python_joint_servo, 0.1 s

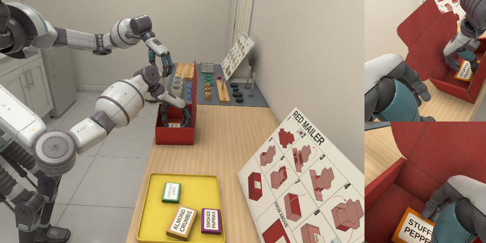R joints 80 22 -57 100 27 -89 54, 783 24 892, 0 -1 -100, 100 6 -1, 51, tips 20 23 153, 30 92 155, 6 97 154. L joints 78 60 -39 118 69 -71 15, 699 243 1055, 8 -5 -100, -84 53 -10, 30, tips 21 -33 153, 29 -83 155, 6 -83 155. Torso joints 442. Base. Camera 848 -1011 1460, -3 88 -47, 100 4 3
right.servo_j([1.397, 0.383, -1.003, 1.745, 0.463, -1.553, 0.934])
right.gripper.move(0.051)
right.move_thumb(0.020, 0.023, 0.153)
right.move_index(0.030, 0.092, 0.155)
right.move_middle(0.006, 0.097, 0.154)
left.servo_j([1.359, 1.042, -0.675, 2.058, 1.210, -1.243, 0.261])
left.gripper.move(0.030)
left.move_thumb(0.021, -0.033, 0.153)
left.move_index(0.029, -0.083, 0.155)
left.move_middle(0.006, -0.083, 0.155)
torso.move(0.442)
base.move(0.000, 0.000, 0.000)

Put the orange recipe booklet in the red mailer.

right.servo_j([1.390, 0.387, -1.007, 1.745, 0.458, -1.542, 0.938])
right.gripper.move(0.036)
right.move_thumb(0.023, 0.048, 0.147)
right.move_index(0.030, 0.075, 0.151)
right.move_middle(0.006, 0.089, 0.153)
left.servo_j([1.358, 1.042, -0.675, 2.056, 1.210, -1.242, 0.260])
left.move_thumb(0.021, -0.032, 0.153)
